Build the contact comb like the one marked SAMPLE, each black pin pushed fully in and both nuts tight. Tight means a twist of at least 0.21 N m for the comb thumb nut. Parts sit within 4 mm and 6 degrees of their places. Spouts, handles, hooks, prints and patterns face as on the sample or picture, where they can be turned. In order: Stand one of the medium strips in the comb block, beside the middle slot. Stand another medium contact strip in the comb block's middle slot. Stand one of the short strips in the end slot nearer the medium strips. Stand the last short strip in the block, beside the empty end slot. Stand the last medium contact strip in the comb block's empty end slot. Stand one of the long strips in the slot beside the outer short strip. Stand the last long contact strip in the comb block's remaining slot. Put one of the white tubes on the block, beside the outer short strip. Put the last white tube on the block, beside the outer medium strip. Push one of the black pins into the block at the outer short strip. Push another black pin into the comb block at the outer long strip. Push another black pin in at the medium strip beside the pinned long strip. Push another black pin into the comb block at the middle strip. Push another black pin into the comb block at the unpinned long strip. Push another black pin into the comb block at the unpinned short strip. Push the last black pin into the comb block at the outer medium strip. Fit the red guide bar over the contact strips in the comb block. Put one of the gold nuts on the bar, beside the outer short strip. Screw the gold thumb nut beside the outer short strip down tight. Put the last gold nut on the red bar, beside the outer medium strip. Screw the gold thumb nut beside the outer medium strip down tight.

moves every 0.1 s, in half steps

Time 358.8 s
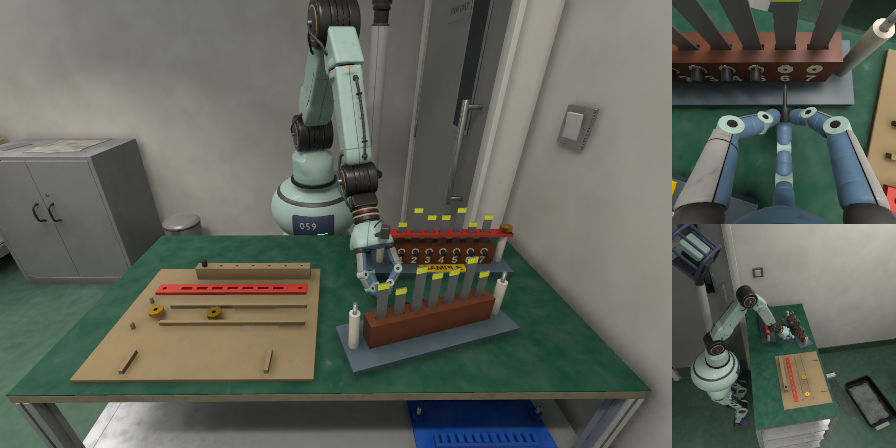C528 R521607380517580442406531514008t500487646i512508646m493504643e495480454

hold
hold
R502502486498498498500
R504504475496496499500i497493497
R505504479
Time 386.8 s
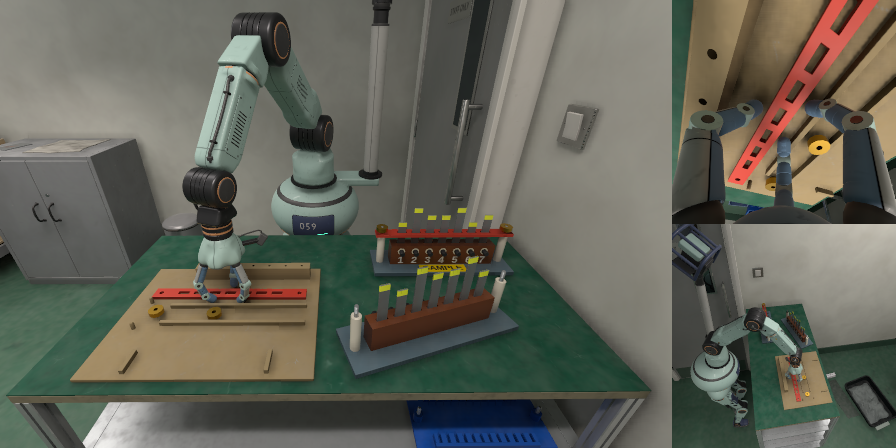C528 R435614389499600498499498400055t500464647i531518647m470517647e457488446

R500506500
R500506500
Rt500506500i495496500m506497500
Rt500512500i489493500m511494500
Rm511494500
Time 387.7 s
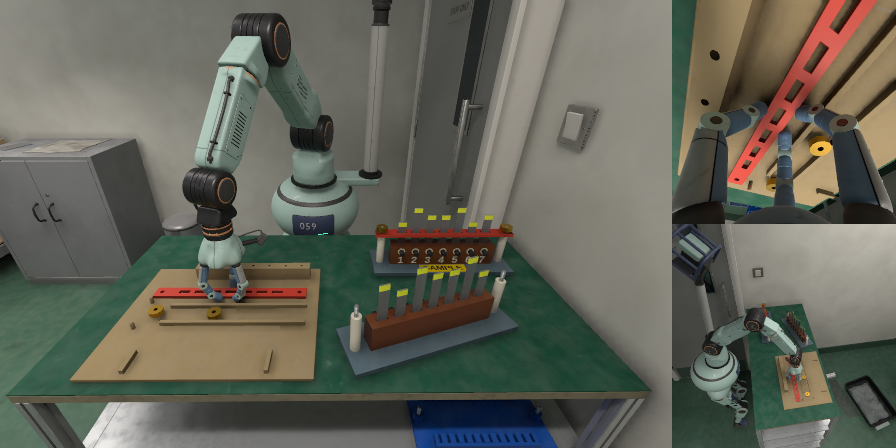C528 R435614389499600499499499400034t500469648i519512647m481512647e457489445

Rt500512496i491494495m510493495
Rt500516495i489492493m512492493
R499502496t500515495i491493495
R499496496
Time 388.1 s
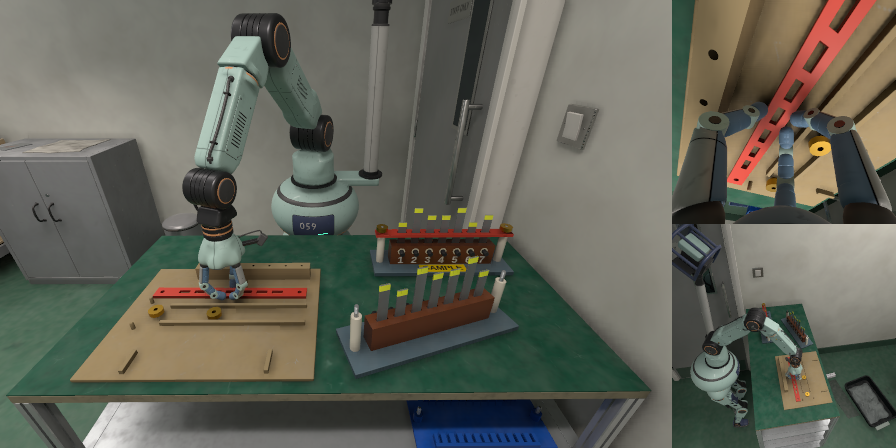C528 R435614389499600498499498400024t500470647i511510643m489510644e456489445

R500486498i497493498m504493497
R500476500500498500500m504492497
R500466500
R500464500
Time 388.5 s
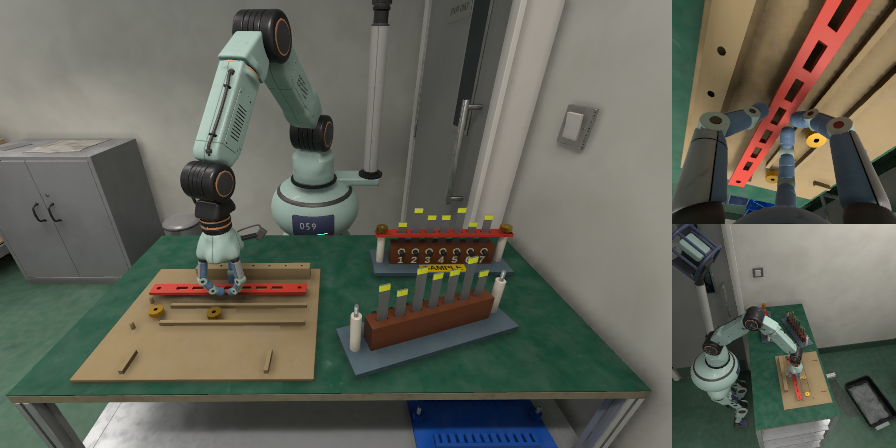C528 R435611389499600498500498400024t500471647i511511644m489511644e457486447

R500476500
Ri497492497m503490497
hold
hold
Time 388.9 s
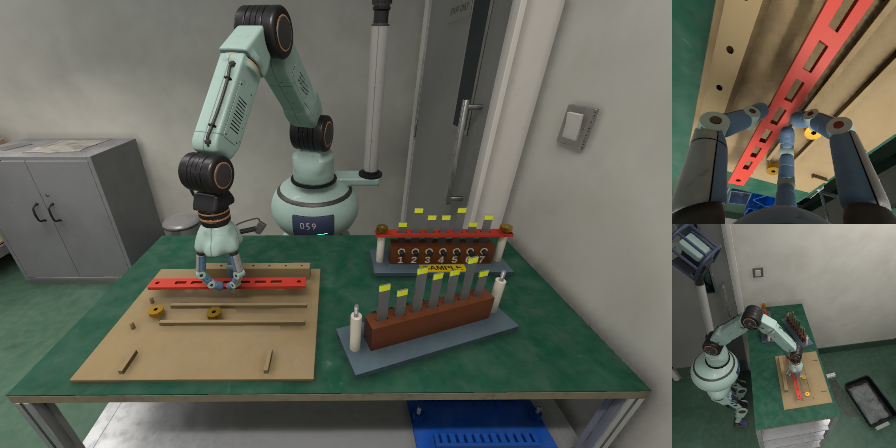C528 R435607389499600498500498400024t500471647i511511644m489511644e458485449

R512482496502498500500
R527466493504496499500
R553462487506492499500
R576464481508488499500
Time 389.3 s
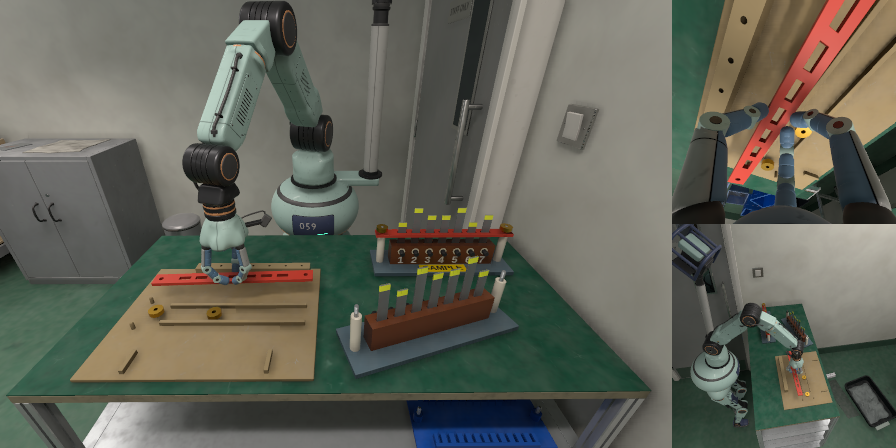C528 R440602388499600500502500400024t500471647i511511644m489511645e461483450

R587466477508488499500
R593464474508488497500i498491497
R593466476506488497500
R592466479504486497500
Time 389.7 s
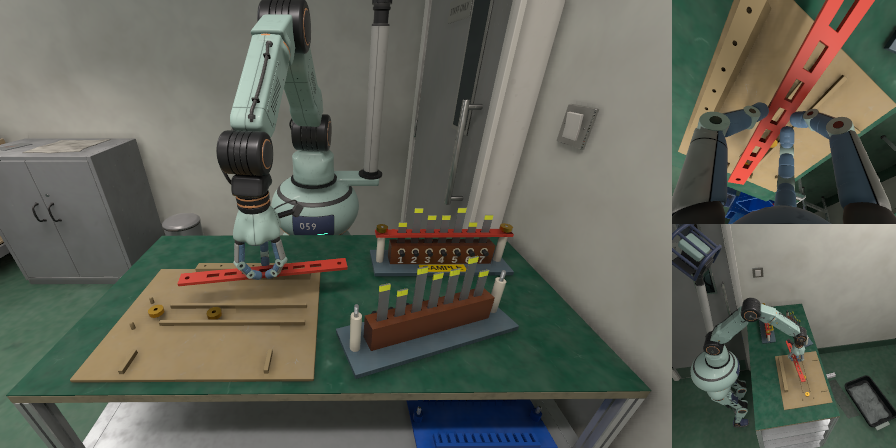C528 R461593382500600506513506401024t500471647i511511644m489511645e470482449

R594464478504486499500
R594466478502486500500
R596466478502486500500i499491497m502490496
R594466478502488498500
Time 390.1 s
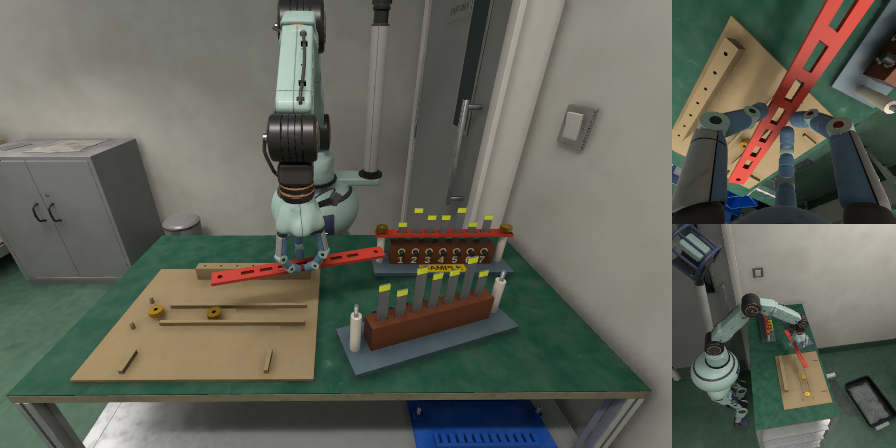C528 R482586378499600508523508403024t500471647i511511644m489511645e480482449

R594466478502492498500
R594466478499494496500
R594466478499496494500
R594466480499500494500m501489497
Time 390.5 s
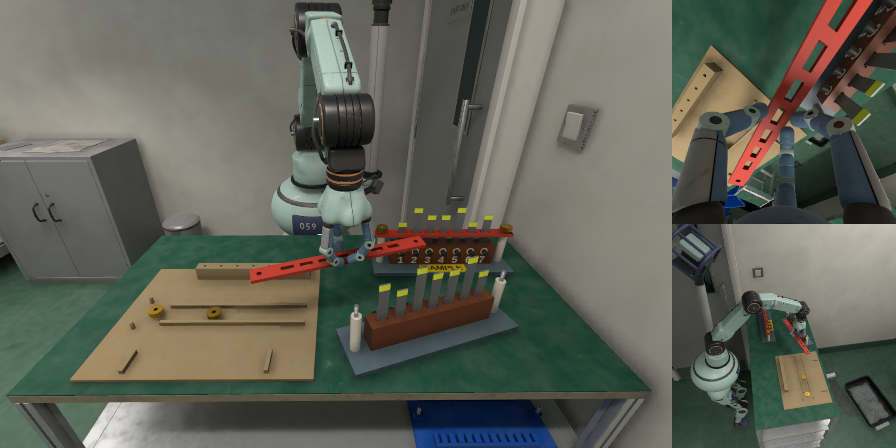C528 R503578373501600508528507404024t500471647i511511644m489511644e488484447

R594466480497502494500
R592468479493502495500
R596470478491502495500
R598474478489502498500
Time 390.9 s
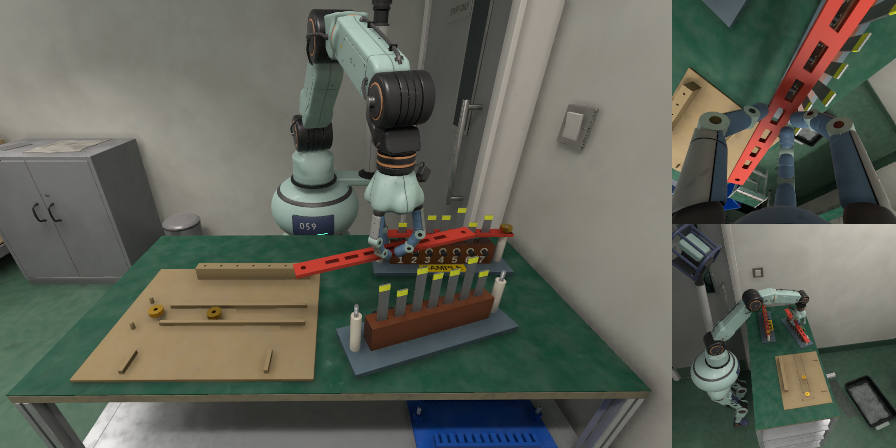C528 R524571368504600504527503404024t500471647i511510644m489511644e496487446

R593482476488502500500
R585490476488500502500i500491498
R564506481490498502500
R541520489492498501500
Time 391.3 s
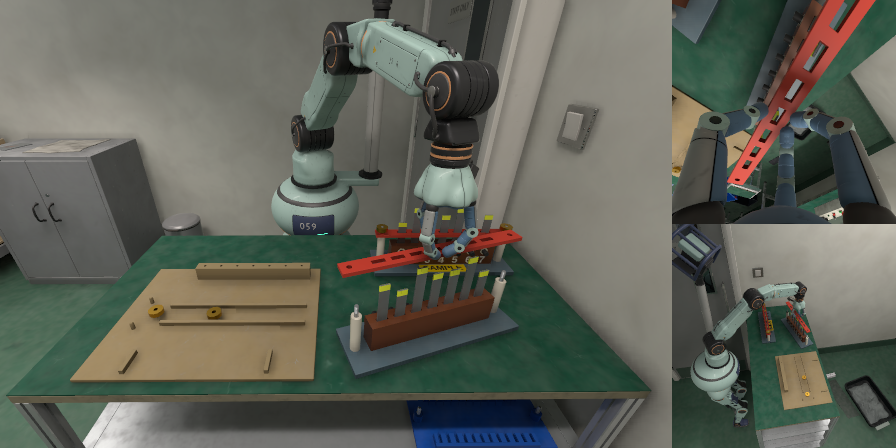C528 R541569363502600496527496404024t500471647i511510644m489511644e505493444

R519516495494498499500
hold
hold
hold
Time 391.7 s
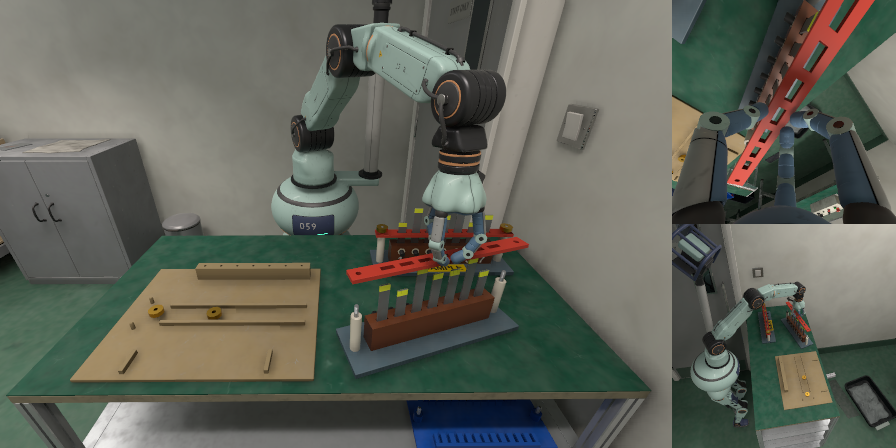C528 R544571362503600493528493404024t500471647i511510644m489511644e506494444

R500500500
Ri501490498m500489497
R498502502500496502500
R496506503
R498508502
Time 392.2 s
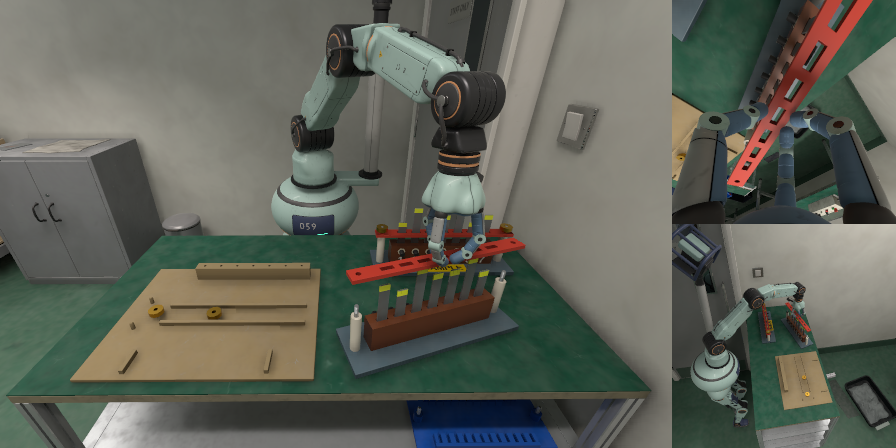C528 R544572363502600493529493405024t500471647i511510644m489510644e506494444

R498508500
R500508500
R500510500
R500510500
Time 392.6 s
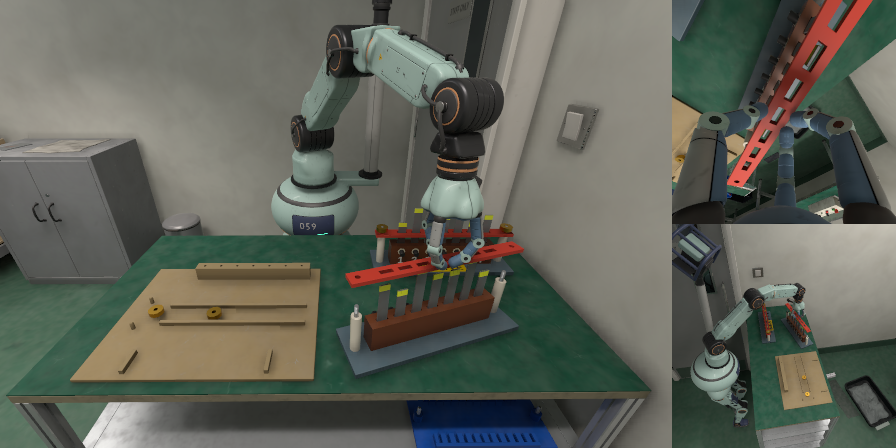C528 R544574363502600494529493405024t500471647i511510644m489510644e507494444

R500512500
R500514500
R498512500
R498510500
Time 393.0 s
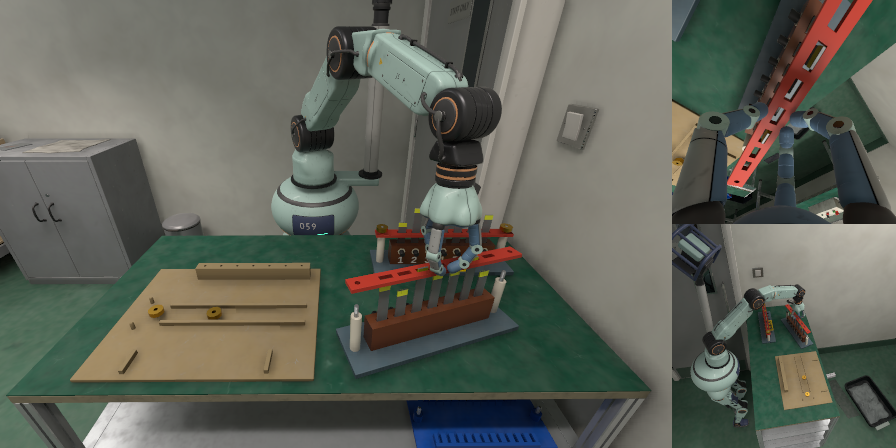C528 R543577363502600494529493405024t500471647i511510644m489510644e507495443

R500508500
R500508500
R500510500
R500510500
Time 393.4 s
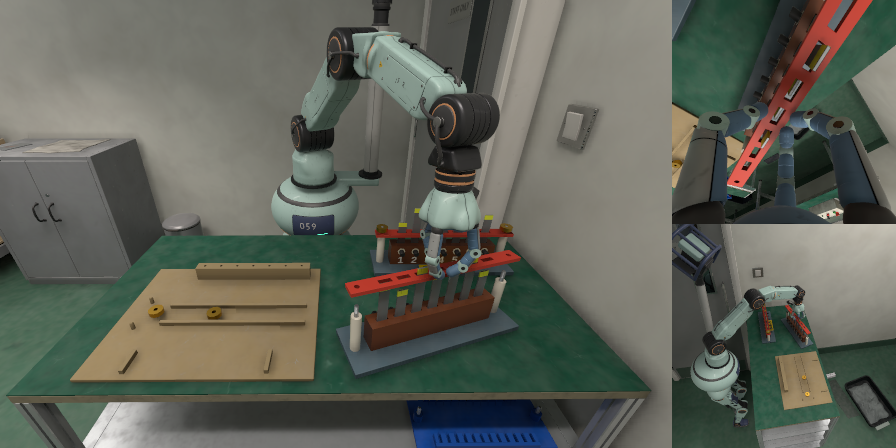C528 R543579363502600493529493405024t500471647i511510644m489510644e507495443

R500512502
R500514502
R500512500
R500510498
